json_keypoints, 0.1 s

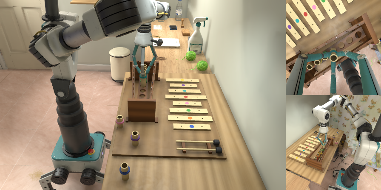R 410 -39 171, -1 -1 -100, -90 -44 1, 20, tips 0 -15 198, 15 8 199, -15 8 199. Base. Camera 433 -977 699, -2 82 -57, 100 3 0
{"arm": {"points": [410.9, -37.9, 291.4, 427.7, -29.9, 171.2, 391.8, -47.6, 171.7], "thumb": [0.0, -15.5, 198.3], "index": [14.6, 8.5, 198.7], "middle": [-14.6, 8.4, 198.9]}, "base": [0.0, 0.0, 0.000]}

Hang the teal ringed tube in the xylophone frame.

{"arm": {"points": [410.7, -38.1, 269.3, 420.9, -33.3, 149.1, 398.4, -44.4, 149.4], "thumb": [0.0, -4.9, 195.2], "index": [-0.6, -1.1, 192.7], "middle": [1.6, -0.8, 192.7]}, "base": [0.0, -0.2, 0.000]}
